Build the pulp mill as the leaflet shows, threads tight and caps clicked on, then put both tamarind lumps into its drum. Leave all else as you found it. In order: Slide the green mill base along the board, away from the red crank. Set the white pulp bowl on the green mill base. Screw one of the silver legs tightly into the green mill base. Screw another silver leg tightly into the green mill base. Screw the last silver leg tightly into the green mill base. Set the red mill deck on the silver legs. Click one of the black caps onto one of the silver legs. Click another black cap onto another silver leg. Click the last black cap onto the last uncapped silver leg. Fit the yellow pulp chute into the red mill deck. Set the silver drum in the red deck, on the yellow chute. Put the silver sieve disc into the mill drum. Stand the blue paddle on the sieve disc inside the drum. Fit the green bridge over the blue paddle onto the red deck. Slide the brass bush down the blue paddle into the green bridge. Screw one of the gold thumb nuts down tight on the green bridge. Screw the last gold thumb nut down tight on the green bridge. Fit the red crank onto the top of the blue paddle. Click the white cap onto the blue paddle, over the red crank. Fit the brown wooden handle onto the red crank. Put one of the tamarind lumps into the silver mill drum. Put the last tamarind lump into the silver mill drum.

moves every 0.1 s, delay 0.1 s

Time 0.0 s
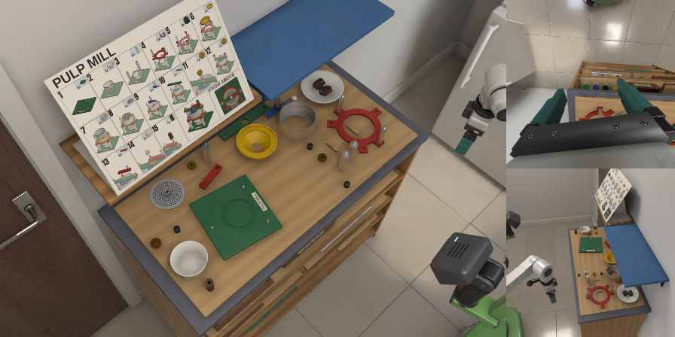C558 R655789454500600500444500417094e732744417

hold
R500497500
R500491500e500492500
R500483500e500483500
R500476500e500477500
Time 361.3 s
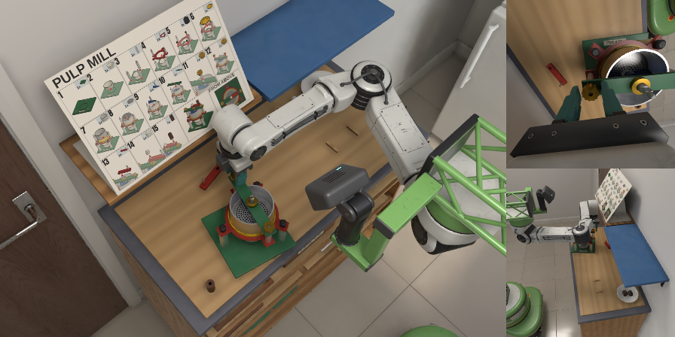C558 R494791425501600501563500422039e574733454

hold
R500499500500497500500
R500499499
R500499499500500500461
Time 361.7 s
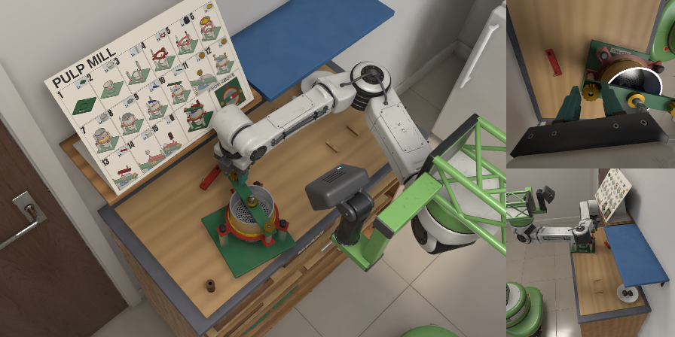C558 R494791425501600501581500441039e574733454

hold
hold
R501500500
hold
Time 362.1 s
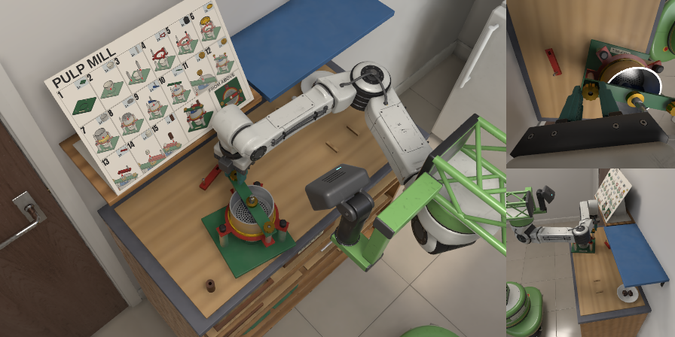C558 R494791425501600501581500441032e574733454

hold
R500500500500507500500
R500500500500520500500
R501500500500534500500e499495499
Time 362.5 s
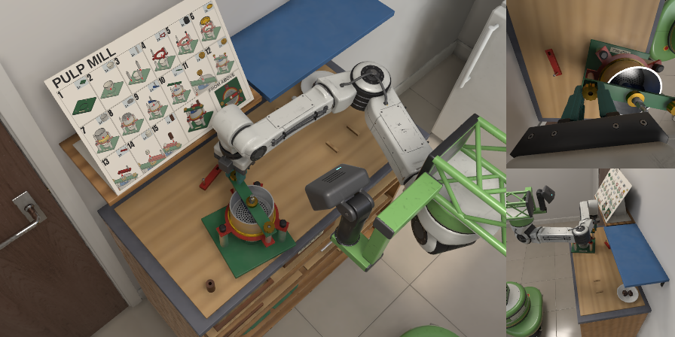C558 R494791425501600501579500438027e574733454

R501500500500545500500
R501500500500551500500
R501500500500552500500e500493499
R501500500500552500500
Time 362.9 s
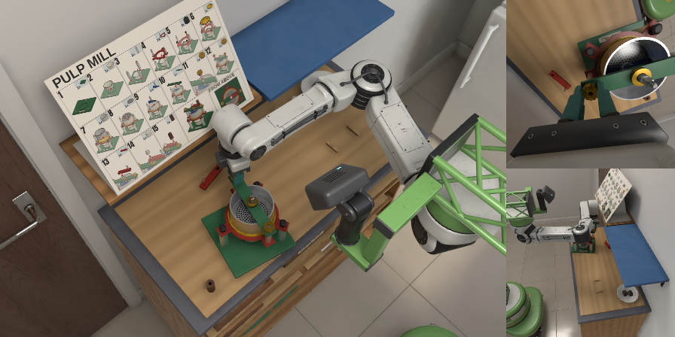C558 R494791425501600500530500405027e574732454

R501500500500552500500e499491498
R501500499500552499500
R501500499500553499500e500490498
R501500499500553500500
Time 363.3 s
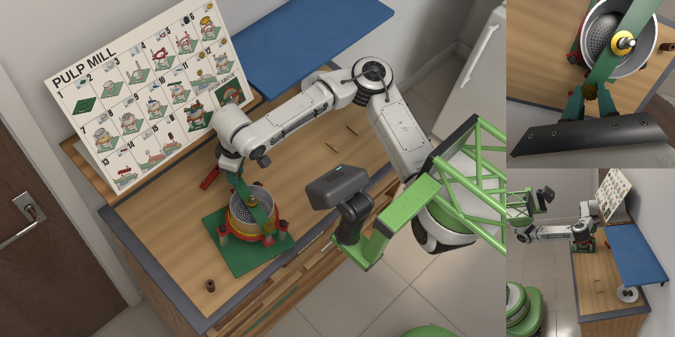C558 R494791425501600500457500410027e574728453

R501500499500552500500
R501500499500552499500e500491498
R501500499500552499500
R501500499500552500500e502489498
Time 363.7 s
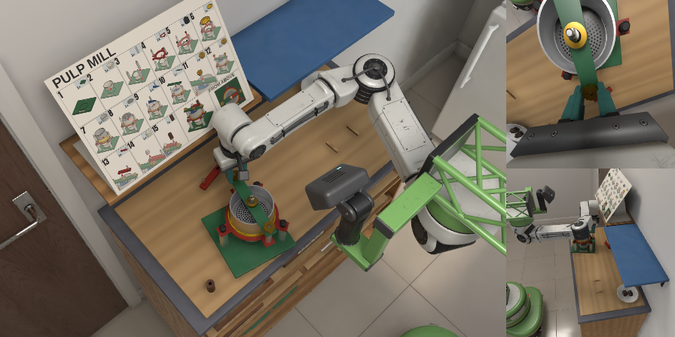C558 R494791425501600499407500464027e575725453

R500500499500552500500
R500500499499549500500e500489497
R500500499499542500500
R500500499500529500500
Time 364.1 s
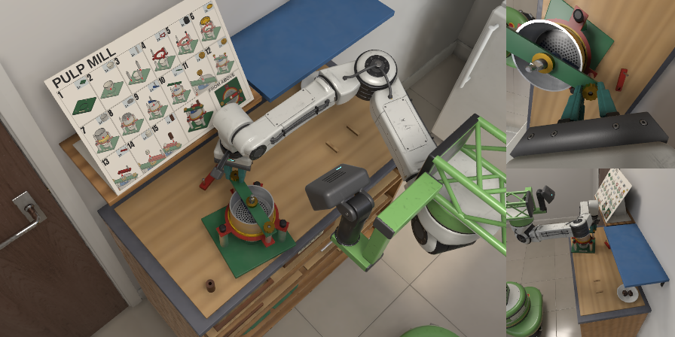C558 R494792425500600499407500536027e575720452

R500500499500513500500
hold
hold
R500500499499500500512
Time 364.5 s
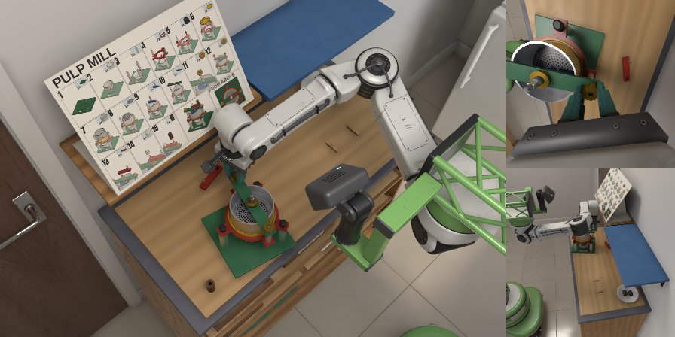C558 R494792425500600499420500559027e575719451

hold
hold
hold
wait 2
R500499500500498500500
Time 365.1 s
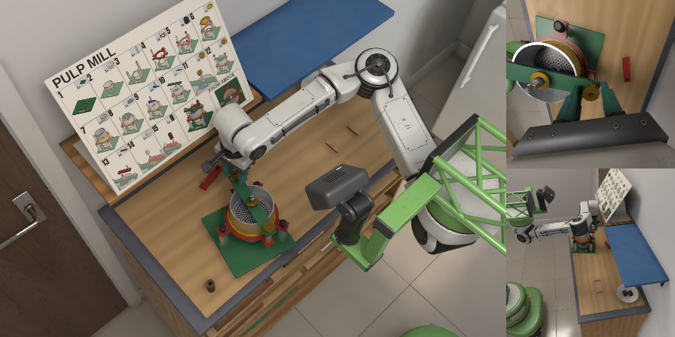C558 R494792425500600499419501559039e575719451

R500499500500486500500
R500500500500472500500
R500500500500460500500e500507502
R500499500500452500500
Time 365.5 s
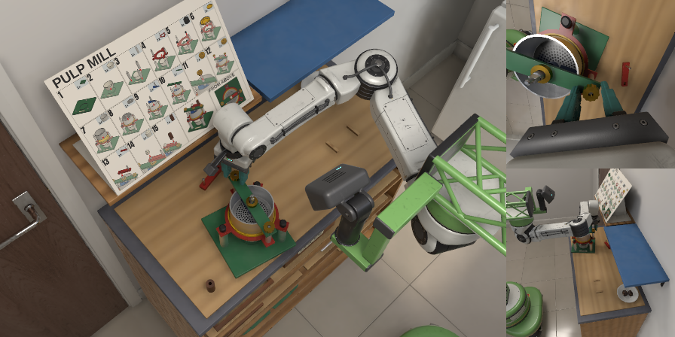C558 R494792425500600498409501542039e575721452

R501499500501449500500e500508502
R501500500500448500500
R500500500500448500500e500509502
R500500500500448500500
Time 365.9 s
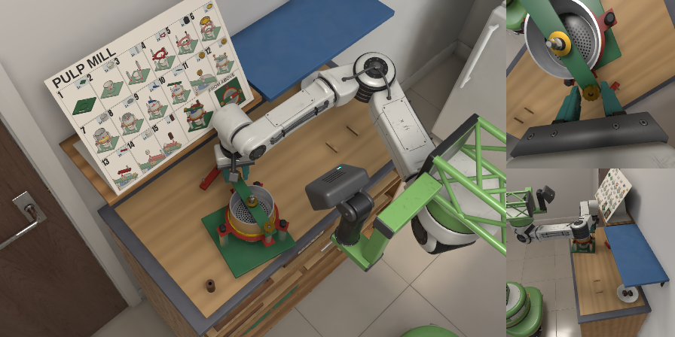C558 R494791425501600499404501472039e575725453

R500500500500447500500e499506501
R500500500500447500500
R500500500500448500500
R500500500500448500500e500507501
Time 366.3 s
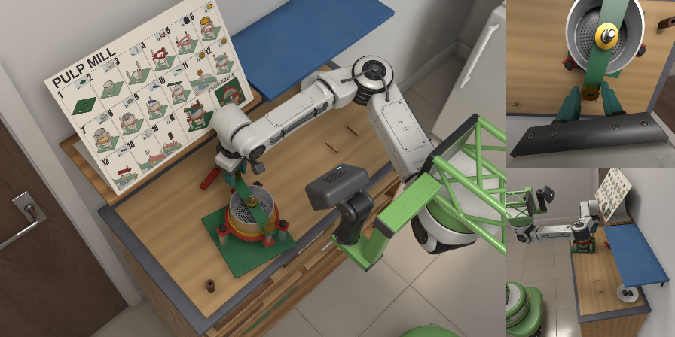C558 R494792425501600500449500414039e574728453

R500499500500448500500
R500499500500448500500e501504501
R500500500500448500500
R500500500500449500500
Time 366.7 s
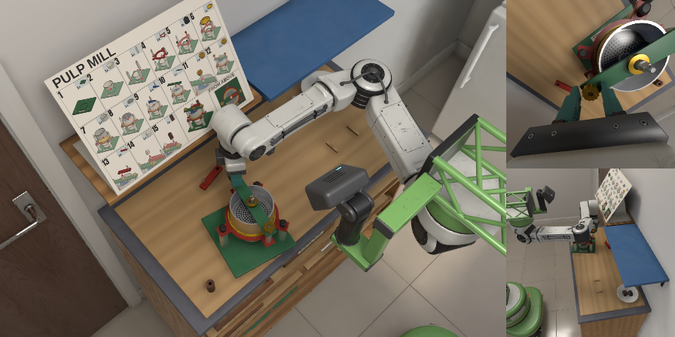C558 R494792425501600500513500401039e574731454

R500500500500455500500e501505501
R501500499500464500500
R501499500500479501500
R500499500500492500500
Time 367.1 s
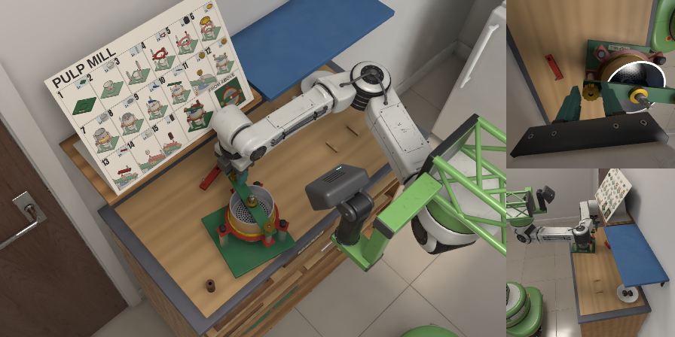C558 R494792425501600501576500435039e574733454

hold
R500500500500500500461
R500500500
hold
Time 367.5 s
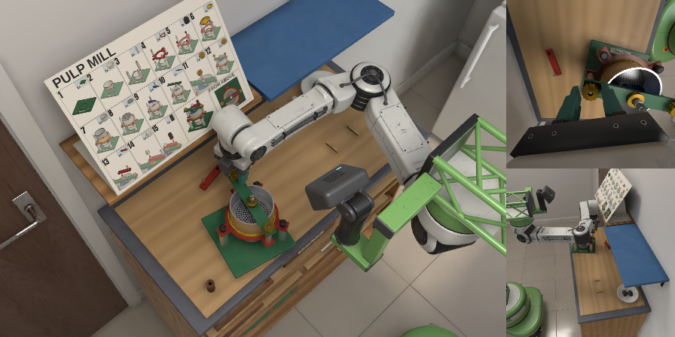C558 R494792425501600501581500441039e574734454

hold
hold
hold
hold
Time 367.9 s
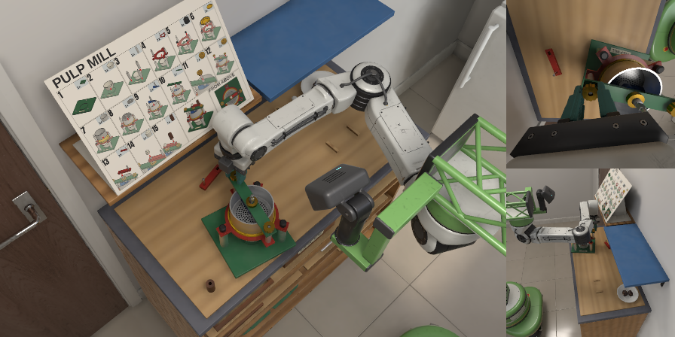C558 R494792425500600501581500441027e574734454

hold
R500500500500502500500
R500500500500514500500
R500500500500528500500e499495499
R500500500500540500500
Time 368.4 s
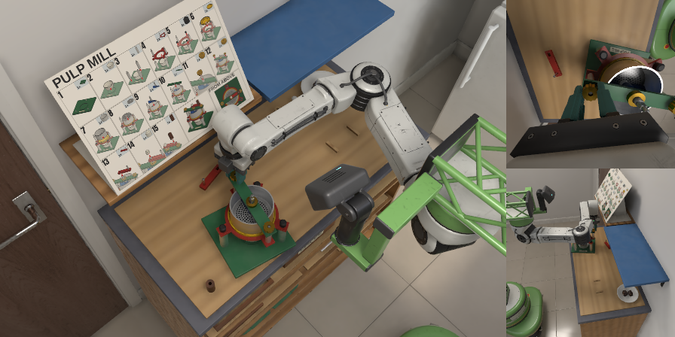C558 R494792425501600501576500435027e574734454

R501500500500548500500
R501500500500551500500e500493499
R501500500500552500500
R500500499500552500500e499491498
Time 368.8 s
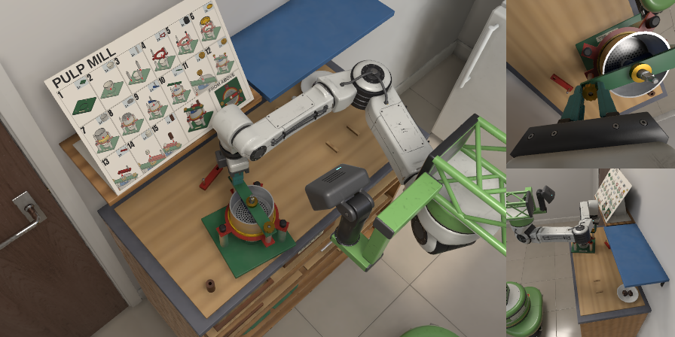C558 R494792425501600500521500402027e574731454

R500500499500553499500
R500500499500553500500
R501500500500552500500e501492499
R501500500500552500500
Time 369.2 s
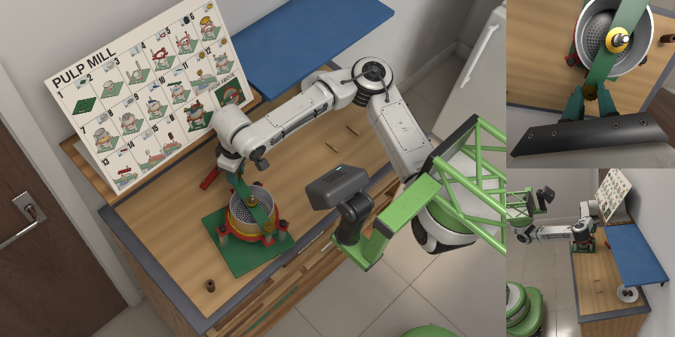C558 R494792425501600500448500415027e574728453

R501500499500552500500e500490498
R500500499500552500500
R500500499500552500500e501490498
R500500499500553500500
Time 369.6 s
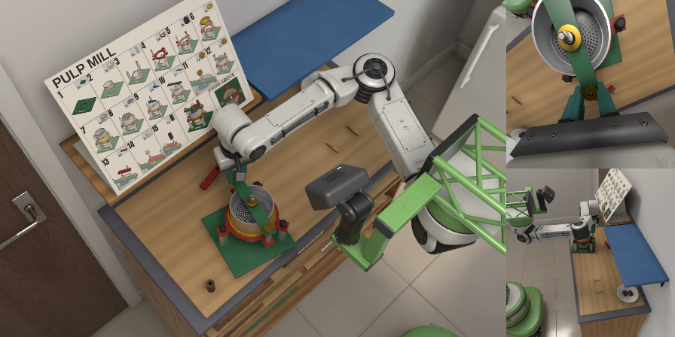C558 R494792425500600499404500473027e575725453

R500500499499552500500e499490497
R500500499499545500500
R500499499500536500500
R500499499500521500500
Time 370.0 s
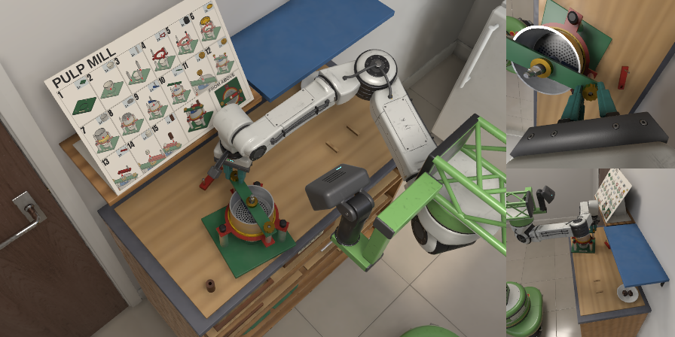C558 R494792425500600499410500543027e575720452

hold
R500499500499501500500
hold
hold
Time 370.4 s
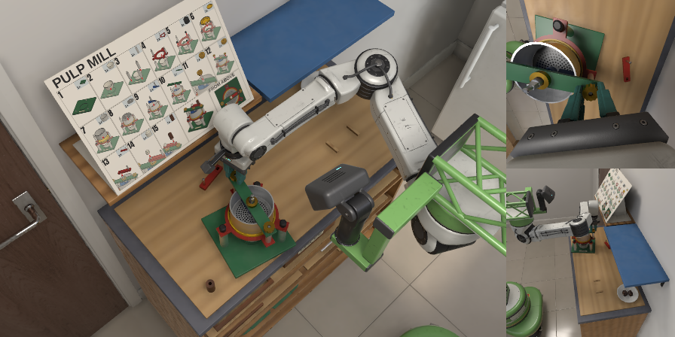C558 R494792425500600499420500559027e575720451

R500499499500500500512
hold
hold
hold
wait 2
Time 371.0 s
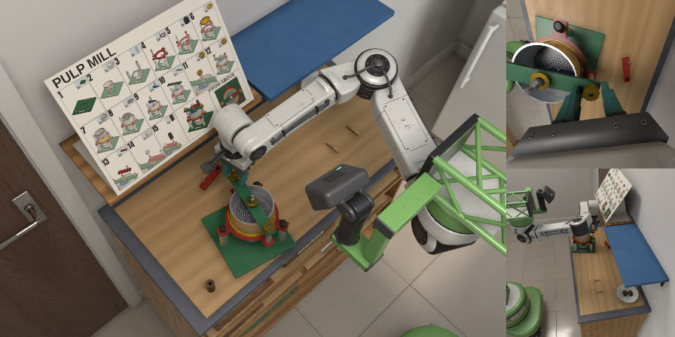C558 R494792425500600499420500559039e575720451

R501500500500492500500
R501500500500479500500e500503501
R500500500500466500500
R500499500500456500500
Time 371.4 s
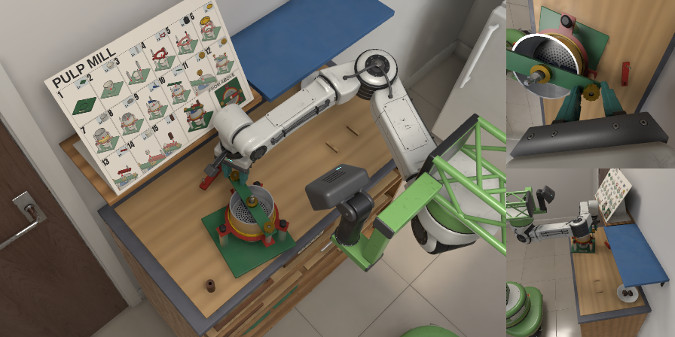C558 R494792425500600499409500542039e575721452

R500500500500450500500e499509502
R500500500500448500500
R500499500500448500500e499507501
R501500500500448500500
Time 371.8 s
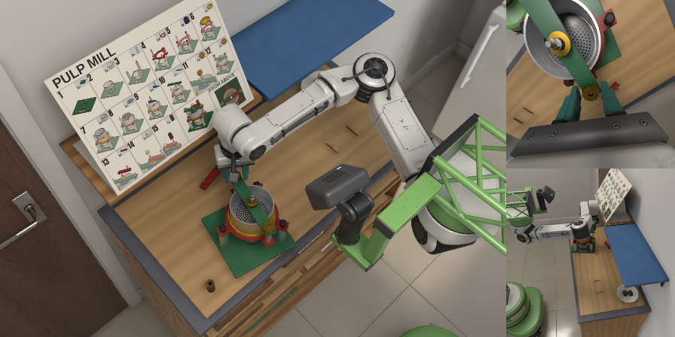C558 R494792425500600499402500482039e575724453

R501500500500447500500e498508501
R500500500500447500500
R500499500500448500500e499506501
R500500500500448500500
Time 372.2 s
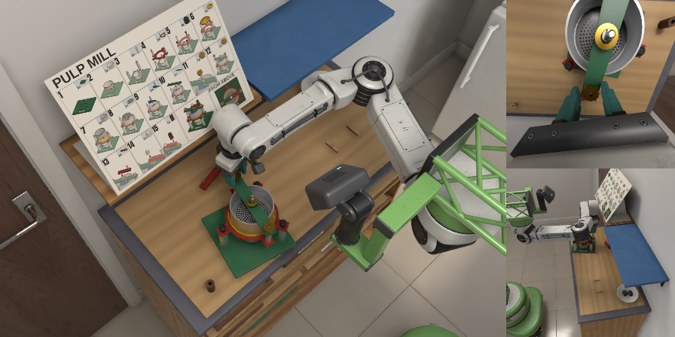C558 R494792425501600499449500414039e574728453

R500500500500448500500
R500500500500448500500e501505501
R500499500501448500500
R500499500501447500500
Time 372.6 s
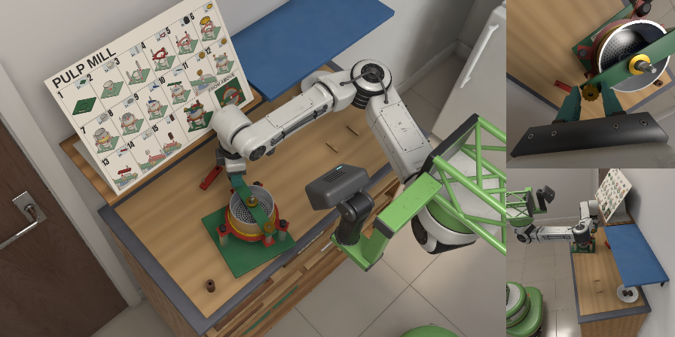C558 R494792425501600500522500402039e574731454

R500500500500451500500e500506501
R501500500500459500500
R500500500500472500500
R500500500500486500500
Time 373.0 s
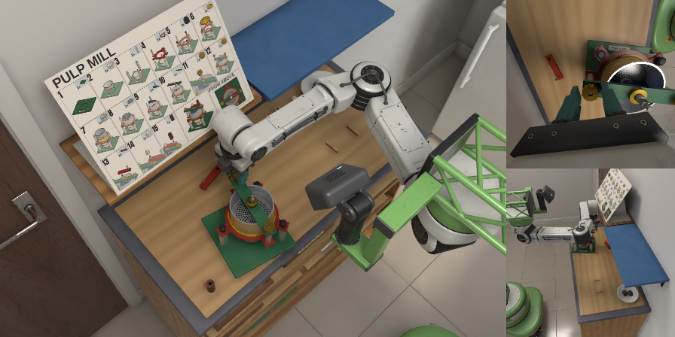C558 R494792425501600501576500436039e574733454

hold
hold
R500500500500501500461
hold
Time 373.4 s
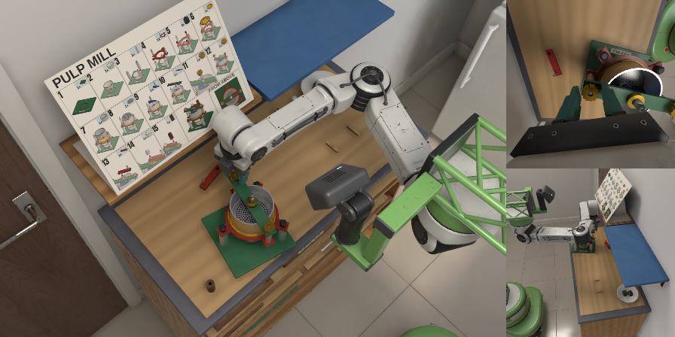C558 R494792425500600501581500441039e574734454

hold
hold
hold
hold
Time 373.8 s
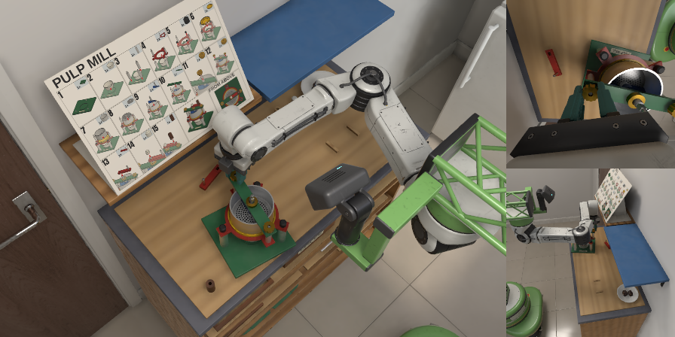C558 R494792425501600501581500441027e574734454

R500499499500507500500
R500499499500520500500e499496499
R500499500500534500500
R500499500500545500500e500493499
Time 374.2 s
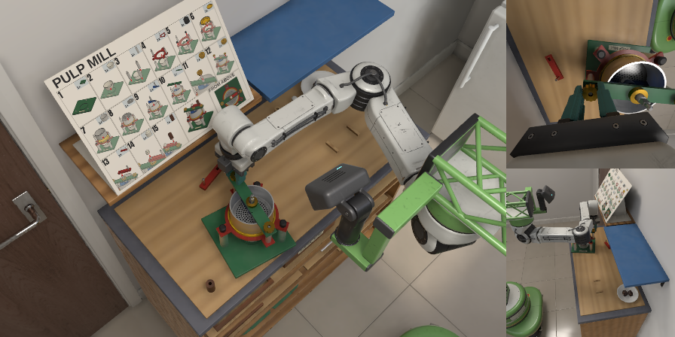C558 R494792425501600501572500431027e574734454

R500499500500550500500
R500499499500552500500e501491499
R500499499500552500500
R500499500500552500500
